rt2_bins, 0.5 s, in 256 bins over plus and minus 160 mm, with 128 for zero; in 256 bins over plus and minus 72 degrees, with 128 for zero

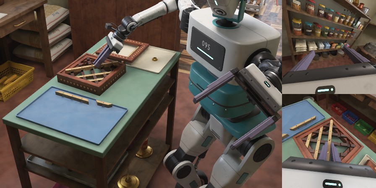R 375 -560 74, 65 -11 -76, -17 -98 -1, 13. L 424 424 440, 95 8 -29, 20 -88 44, 128. Base. Camera 885 931 967, -38 -73 -57, -89 45 1

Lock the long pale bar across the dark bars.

0 132 127 123 128 127 128 255 128 128 128 128 128 128 0 128 128 128
